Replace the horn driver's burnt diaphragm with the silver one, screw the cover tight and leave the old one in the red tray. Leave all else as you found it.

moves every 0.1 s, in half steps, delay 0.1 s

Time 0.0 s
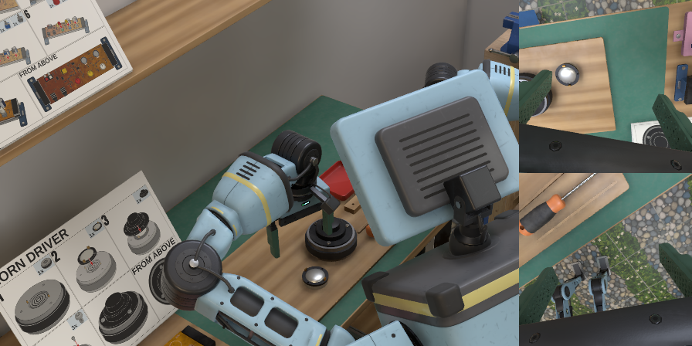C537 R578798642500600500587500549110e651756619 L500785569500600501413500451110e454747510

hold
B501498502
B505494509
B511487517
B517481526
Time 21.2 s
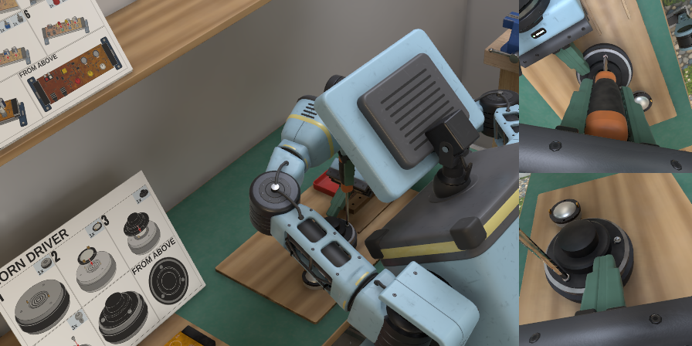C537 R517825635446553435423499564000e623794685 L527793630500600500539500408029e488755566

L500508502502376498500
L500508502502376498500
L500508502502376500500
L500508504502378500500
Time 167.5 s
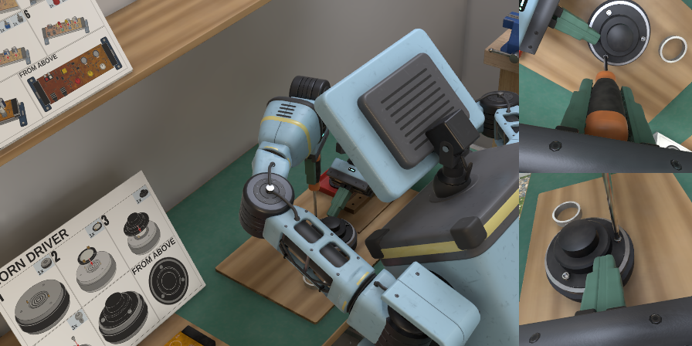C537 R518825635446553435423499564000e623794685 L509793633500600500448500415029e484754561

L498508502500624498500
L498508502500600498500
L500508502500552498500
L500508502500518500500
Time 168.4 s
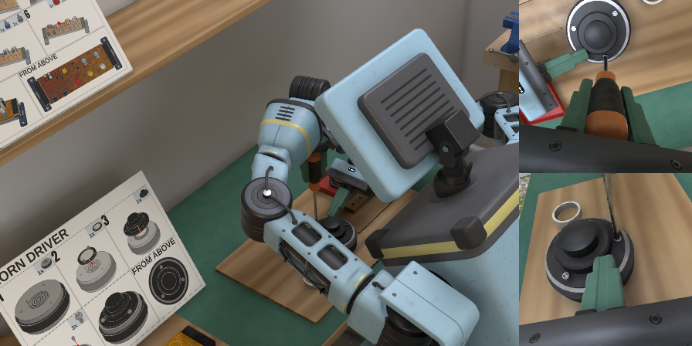C537 R518825635446553435423500564000e623794685 L509793633500600500406500467029e484756562

L498494500500406500500e505468490
L498498502500384500500
L498500502500378500500
L500500500500378502500e506478494
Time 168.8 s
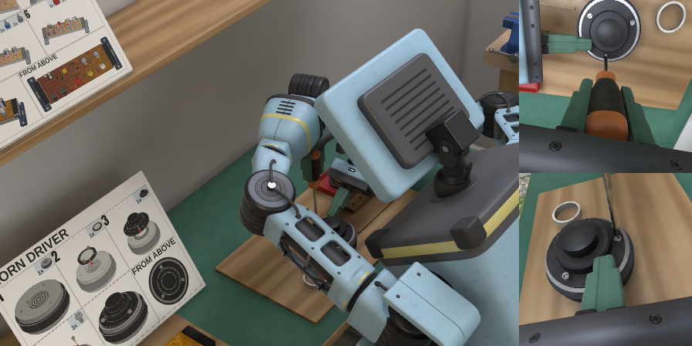C537 R518825635446553435423499564000e623794685 L509791633501600500448500415029e485751560

L500500500500380502500
L500500502500378500500
L498500502500380500500
L498500500500386502500
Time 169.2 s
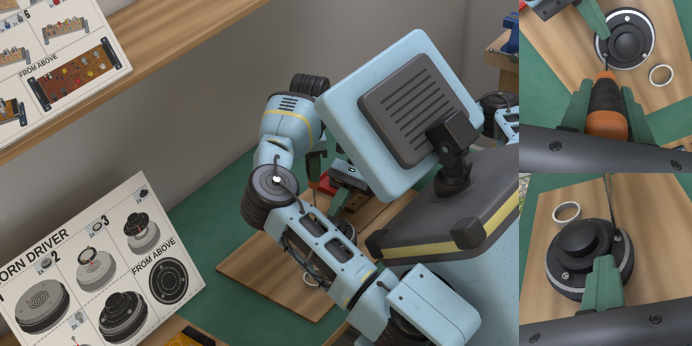C537 R518825635446553435423499564000e623794685 L509791633500600500534500406029e487747559

L500500500500392502500
L500500502500390500500
L500500502500382500500
L498500500500380502500
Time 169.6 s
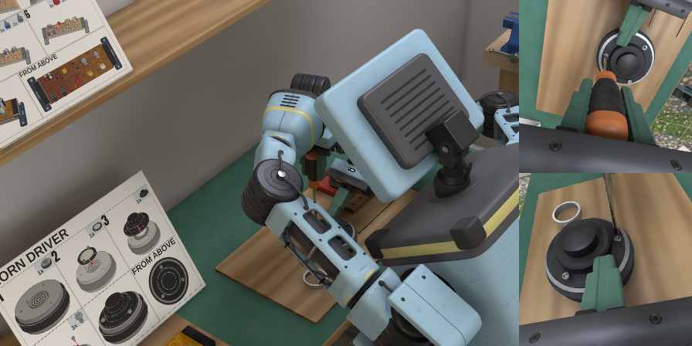C537 R518825635446553435423499564000e623794685 L509791633500600500592500461029e488743559

L500500500500380502500
L498500500500378502500
L498500502500378502500e516474495
L498500500500378500500
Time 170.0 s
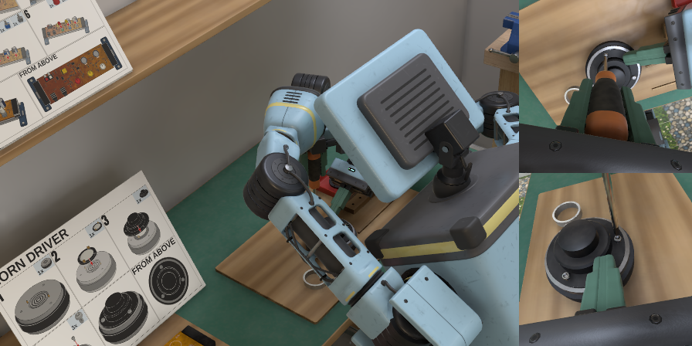C537 R518825635446553435423499564000e623794685 L509791633499600499588501548029e491739558

L500500500500378500500
L500500500500378502500e520474497
L500500502500380502500
L500500502500380500500
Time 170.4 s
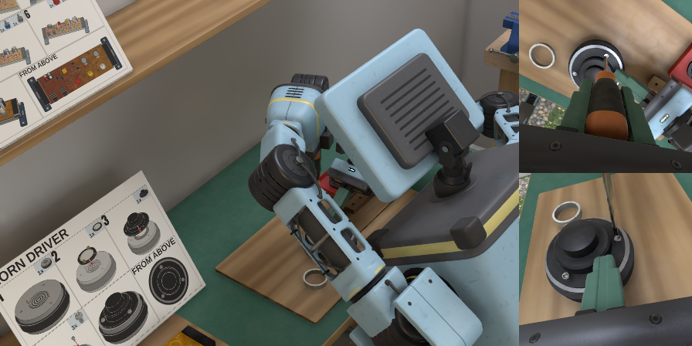C537 R517825635446553435423499564000e623794685 L509791633499600499517501599029e495733558

L500500500500380500500e524474498
L500506500500414500500
L500514500
L498516500498528500500e467538506
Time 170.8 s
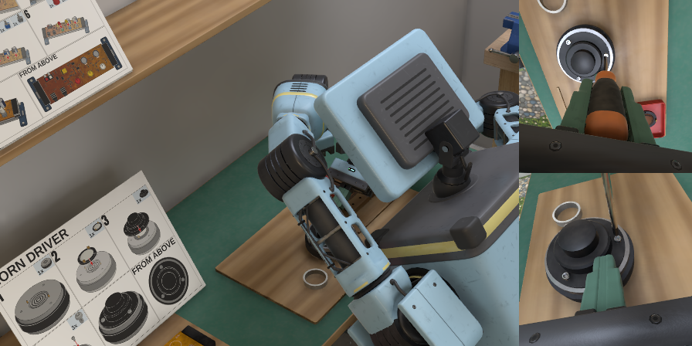C537 R518825635446553435423499564000e623794685 L510792633500600499449501586029e498730557

L498510500498584500500e451560508
L498508500498612498500
L498506500498620496500
L498506500498622498500
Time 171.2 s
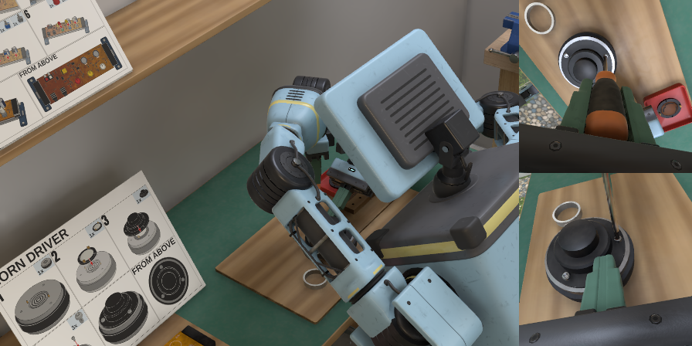C537 R518825635446553435423499564000e623794685 L509793633499600499506501600029e491739558

L498506500498624498500
L498506500498624498500
L498506500498624498500
L498506500500618498500
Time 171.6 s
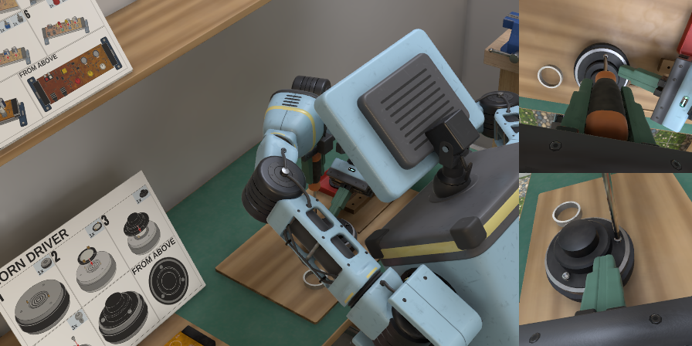C537 R518825635446553435423499564000e623794685 L509793633499600500582501557029e488745559

L498506500500612498500e492514501
L498506502498612498500e498506502
L498506502498616500500
L498506502500620500500
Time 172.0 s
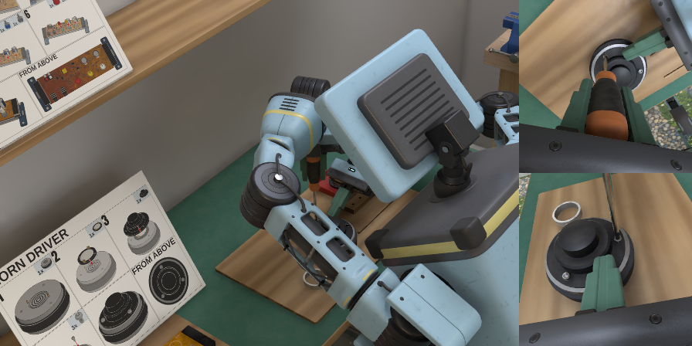C537 R518825635446553435423499564000e623794685 L509793633500600500598500478029e486747560

L498506500500624498500
L498506502500624498500
L498506502500622500500e494518502
L498508502500624500500
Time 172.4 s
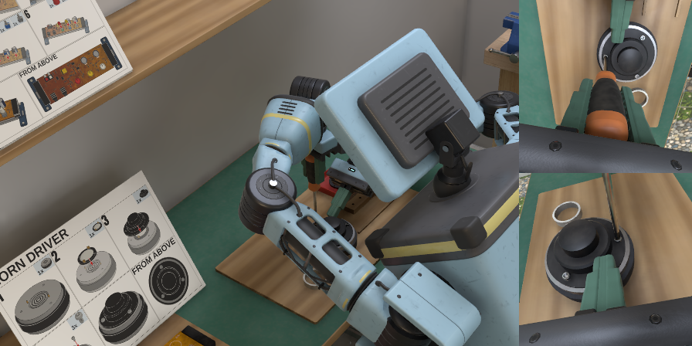C537 R518825635446553435423499564000e623794685 L509793633500600500544500410029e485751560

L498508502500624498500
L498508502500624498500
L498508502500622498500
L498508502500622498500e498510502
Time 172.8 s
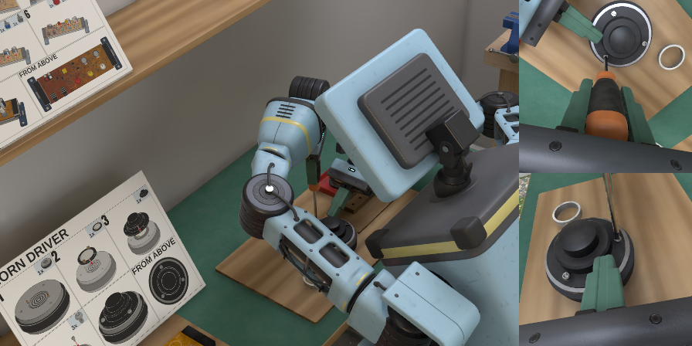C537 R518825635446553435423499564000e623794685 L509793633501600500457500410029e484755561

L498508502500624498500
L500508502500602500500
L500508502500554500500
hold
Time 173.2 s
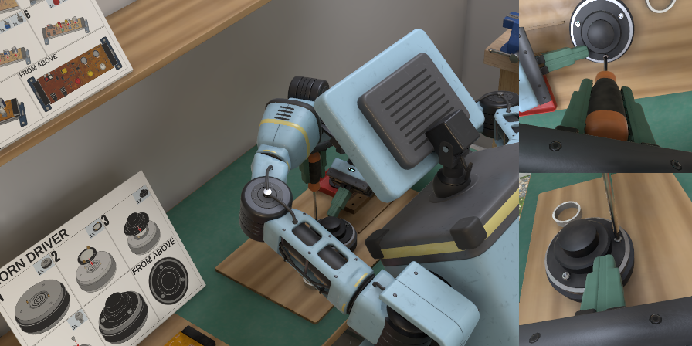C537 R518825635446553435423499564000e623794685 L509793633501600500406500465029e484756562

hold
L498498502500502500500
L498490502500494500500
L498488500500452500500e507466492
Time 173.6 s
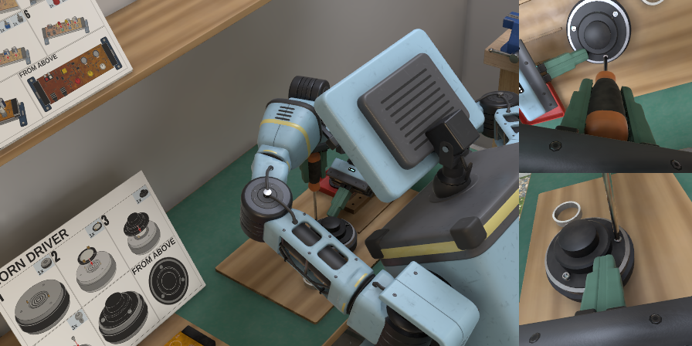C537 R518825635446553435423500564000e623794685 L509793633501600500406500467029e484756562

L500494500500406500500e505466488
L498498502500382500500
L498502502500380500500
L498500502500380500500e505478492
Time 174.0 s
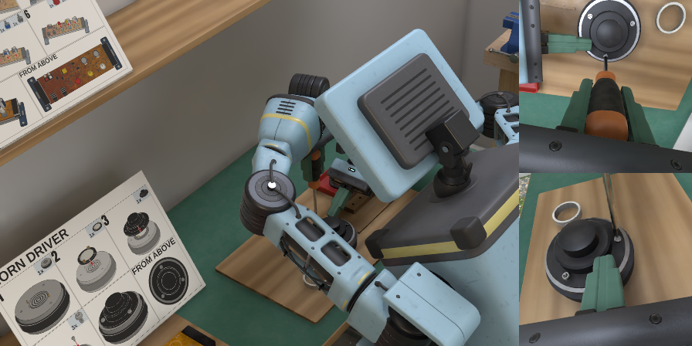C537 R518825635446553435423499564000e623794685 L509792633501600500448500415029e485751560

L500500500500380502500
L500498500500378502500
L500500502500380500500
L498500502500386500500
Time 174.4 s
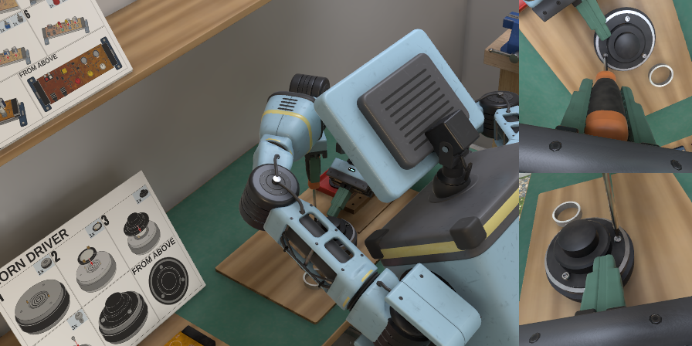C537 R518825635446553435423499564000e623794685 L509791633500600500534500406029e487746559

L500500502500390502500
L500500500500388502500
L498500500500384500500
L498500500500382500500
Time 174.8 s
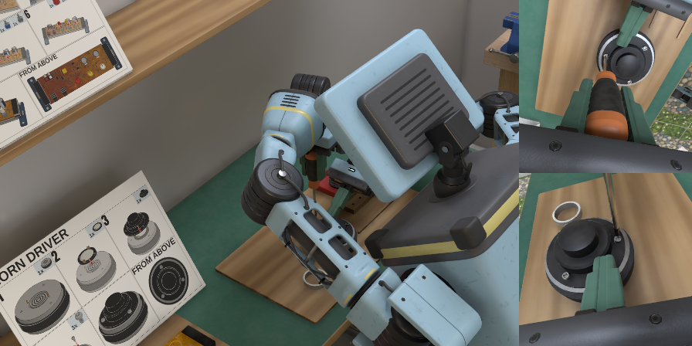C537 R518825635446553435423499564000e623794685 L509792633499600500592500462029e488743559

L498502500500378502500
L500500502500380502500
L500500502500380502500e516476497
L498500500500378500500
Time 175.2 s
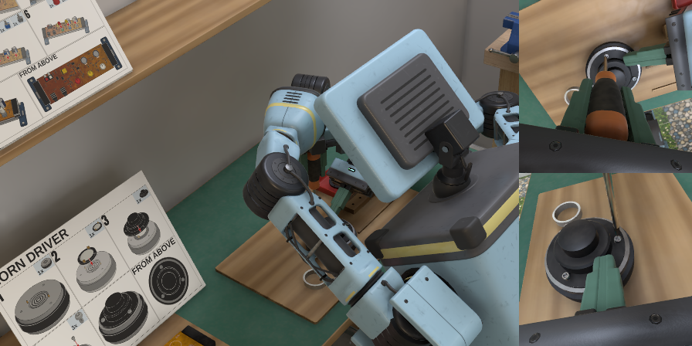C537 R517825635446553435423499564000e623794685 L509792633499600499588501548029e491738558

L500500500500378500500
L500500500500378502500e522472498
L500500500500380502500
L500498502500380500500
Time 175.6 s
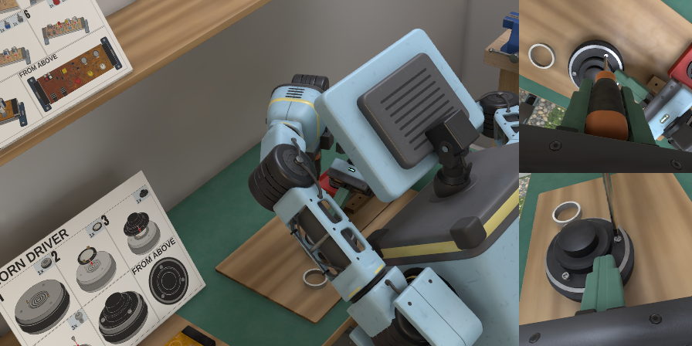C537 R517825635446553435423500564000e623794685 L509792633499600499517501598029e495733557

L498500502500380500500
L498506500500414500500
L500516500500464500500
L500514500498528500500e471534506
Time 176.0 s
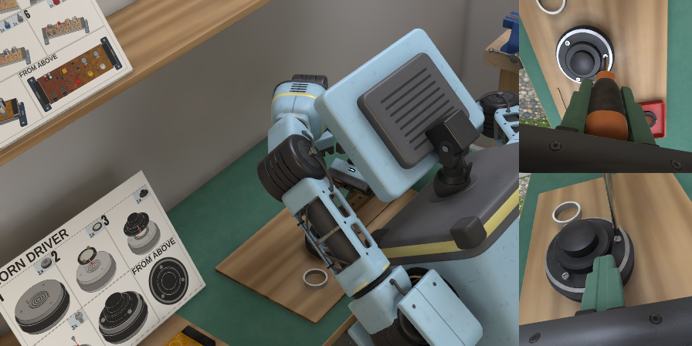C537 R517825635446553435423499564000e623794685 L509793633500600499449501586029e498730557

L500508500498584500500e455556509
L496508500498612498500
L496506500498620496500
L498506500498622498500
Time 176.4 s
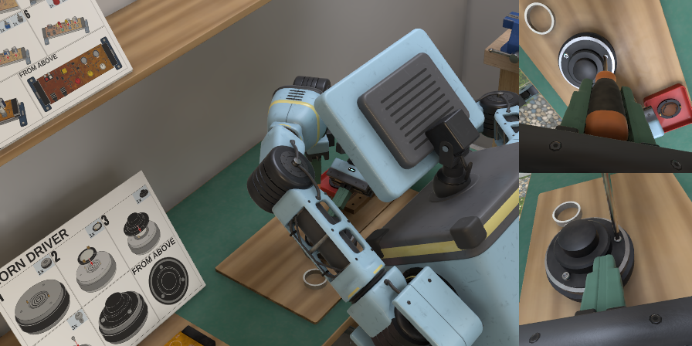C537 R518825635446553435423499564000e623794685 L509793633499600499507501600029e490739558

L498506500498622500500
L498506500498624498500
L496508500498622498500
L498508500500624498500e490520505
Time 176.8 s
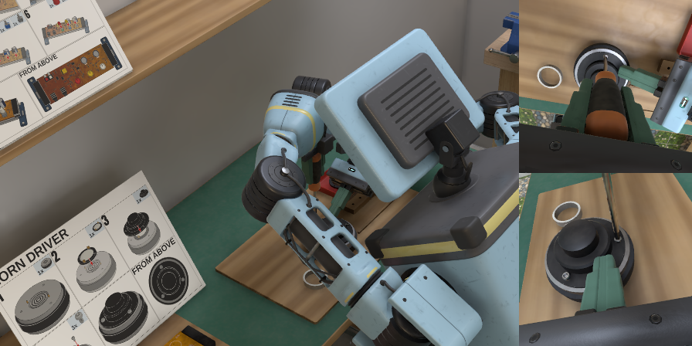C537 R518825635446553435423499564000e623794685 L509793633499600500582501557029e487745559

L498508500500624500500e490518501
L498508502500620500500e494514502
L498508502498610500500e496512502
L498508502498612500500e496514504
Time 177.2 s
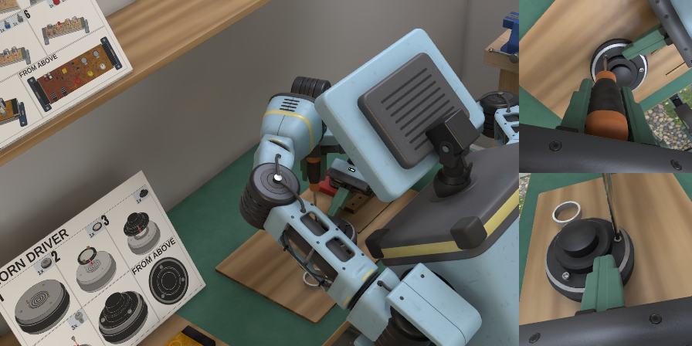C537 R518825635446553435423499564000e623794685 L509793633500600500597500474029e486747559

L498508502500618500500
L496508502500620500500
L496508502500622500500
L498508502500624500500
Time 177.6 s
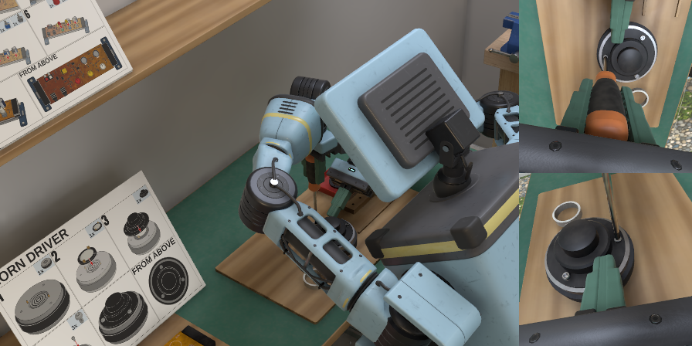C537 R518825635446553435423499564000e623794685 L509793633500600500544500410029e485751560

L498508502500624500500
L498508502500622500500
L498508502500622498500e496512500
L498508502500624498500
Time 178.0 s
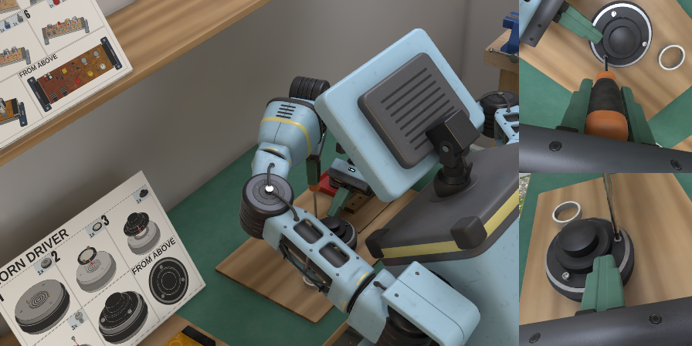C537 R518825635446553435423499564000e623794685 L509793633501600500457500410029e484755561

L498508502500624500500
L498508502500600500500
L498508502500554500500
hold
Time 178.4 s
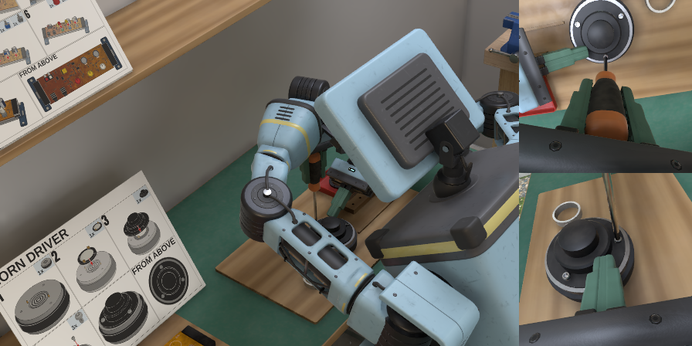C537 R518825635446553435423499564000e623794685 L509793632501600500406501465029e484757562

hold
L498498502
L498490502500494500500e504486498
L498490502500452500500e507468492
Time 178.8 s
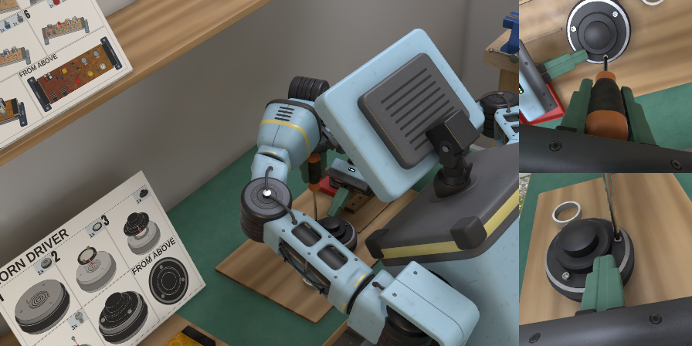C537 R518825635446553435423500564000e623794685 L509793633501600499406501467029e484756562

L500494502500406500500e507466490
L500498502500382500500
L498500500500378500500
L498500500500378500500
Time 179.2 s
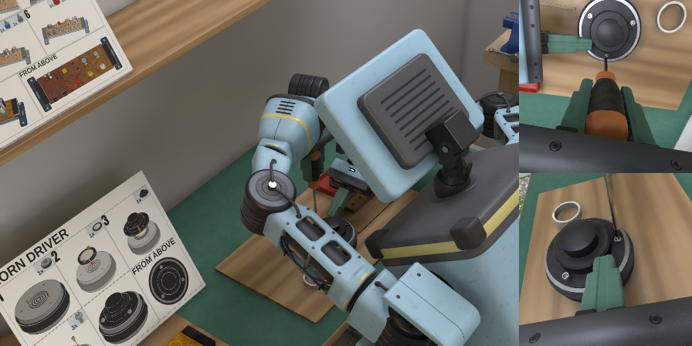C537 R517825635446553435423499564000e623794685 L509792633501600500447501415029e485750560

L498500502500380502500e508474495
L500500502500386502500
L500500502500390500500
L500502500500390500500e502494498
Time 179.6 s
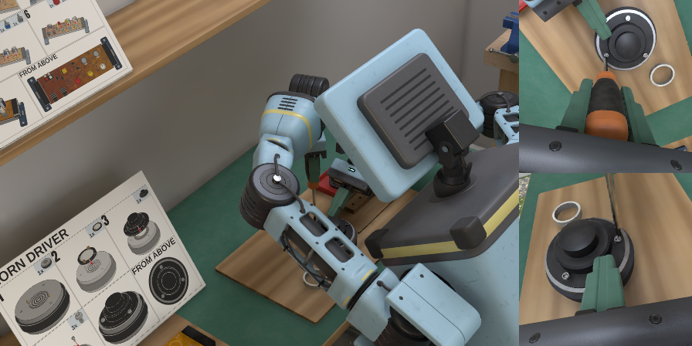C537 R517825635446553435423499564000e623794685 L509792633500600500531500405029e487746559

L498500500500384502500
L498500500500380502500
L500500502500380500500
L500500502500378500500
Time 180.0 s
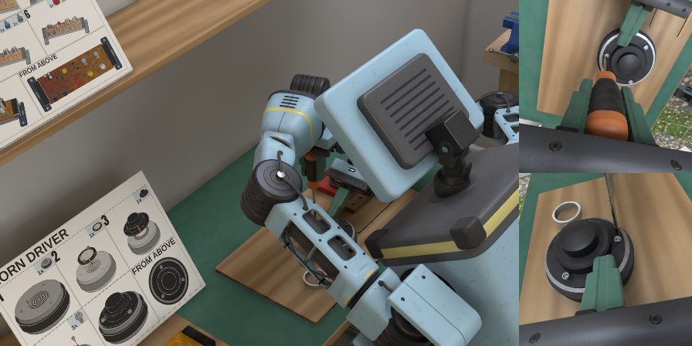C537 R517825635446553435423499564000e623794685 L509792633499600500592501461029e488743559

L498500500500378502500e514472495
L498500500500378502500
L500498500500380502500
L500500502500378502500
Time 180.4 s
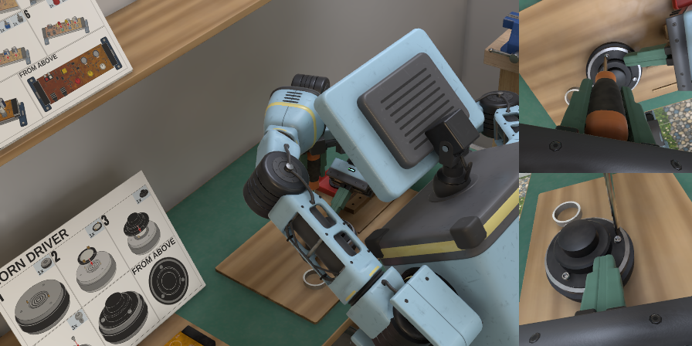C537 R517825635446553435423499564000e623794685 L509792633499600500588501548029e491738558

L500500500500378500500e520474497
L500500500500380500500
L498500500500378502500
L498500502500378502500
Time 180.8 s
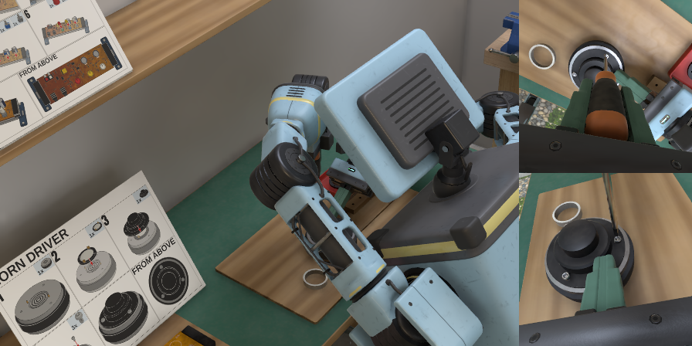C537 R517825635446553435423499564000e623794685 L509792633499600499518501598029e495733558

L500500502500380500500
L500500500500414500500
L498500500500462500500
hold
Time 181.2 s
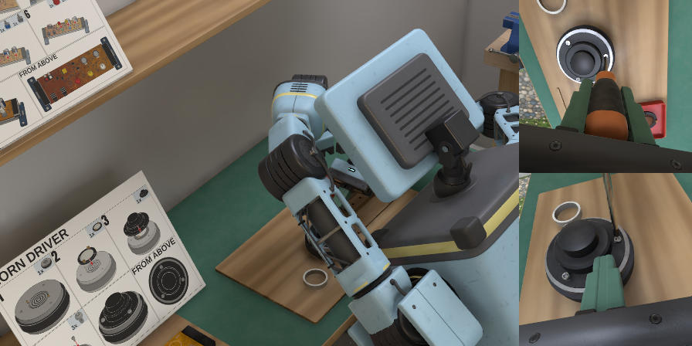C537 R517825635446553435423499564000e623794685 L509792633500600499448501586029e498730557

hold
hold
hold
L502510502
L502518502500508500500e492512505
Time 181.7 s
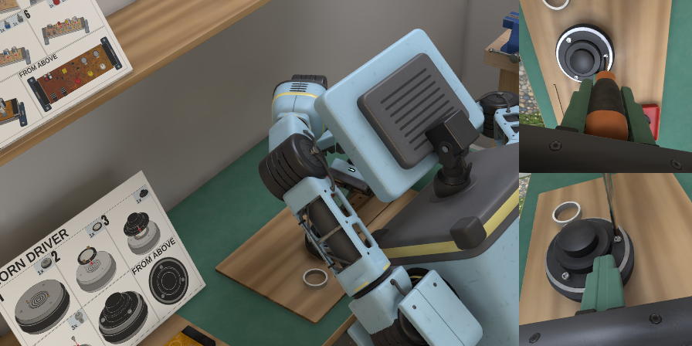C537 R517825635446553435423499564000e623794685 L509792633500600499448501585029e498730557

L502514502500546500500e467536506
L500508500500588500500e461544507
L498508502498610498500e470540504
L498508502498616498500e478532502
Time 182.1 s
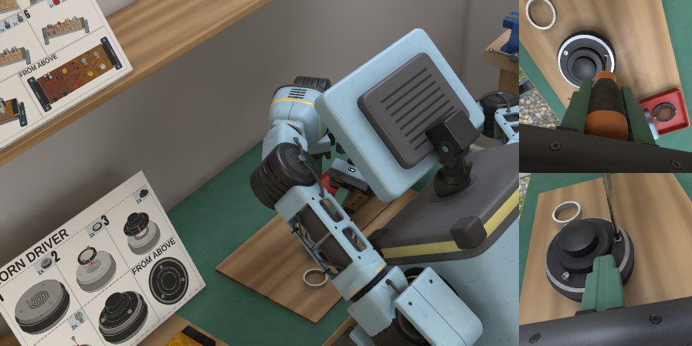C537 R518825635446553435423499564000e623794685 L510793633499600499499501600029e492737558

L498508502500616498500e482526503
L498508502500616498500e484524503
L498508502500616498500e484524503
L498508502500616498500e486524505
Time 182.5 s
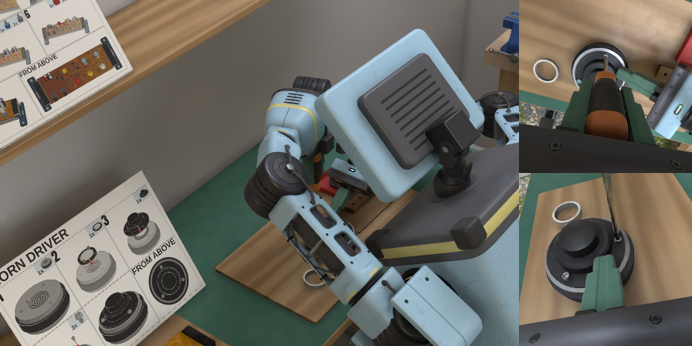C537 R518825635446553435423499564000e623794685 L509793633499600499574501567029e489742559

L498508502500616498500
L498508502500616500500
L498508502500610500500
L498508502500608498500e492512499
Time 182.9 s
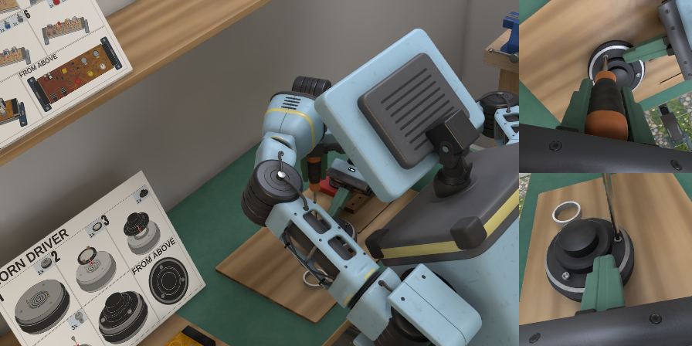C537 R518825635446553435423499564000e623794685 L509793633499600500600501491029e487746560

L498508504500610498500e494508498
L498508504500612498500
L500506502502580500500
L500506502502536500500
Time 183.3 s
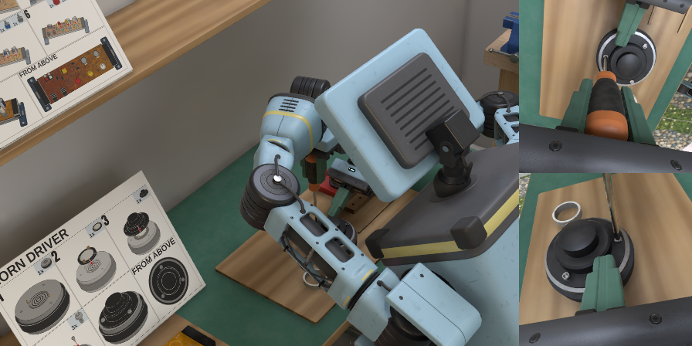C537 R518825635446553435423499564000e623794685 L509793633500600500570500428029e486748560

hold
hold
L500508504500518500500
L500508504500532500500
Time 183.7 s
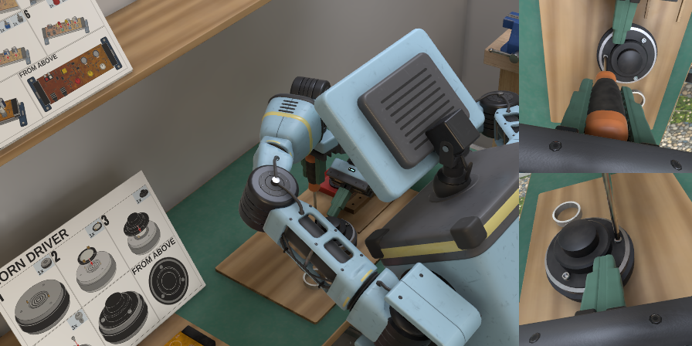C537 R518825635446553435423499564000e623794685 L509793633500600500565500424029e486748560

L500508502502536500500
L498508502502534500500
L498508504500524500500
L498508504500512500500
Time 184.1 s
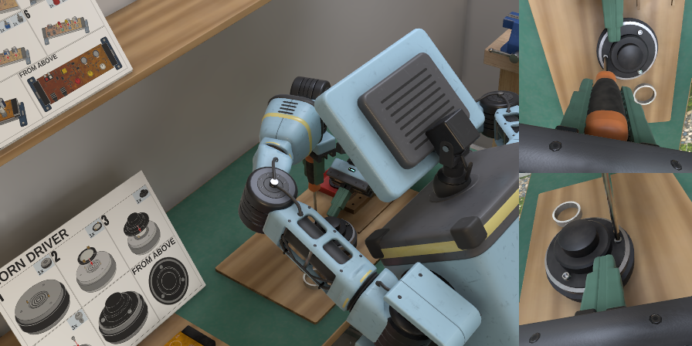C537 R518825635446553435423499564000e623794685 L509793633500600500548500412029e485750560

hold
hold
L500506502502494500500
L500506502502486500500
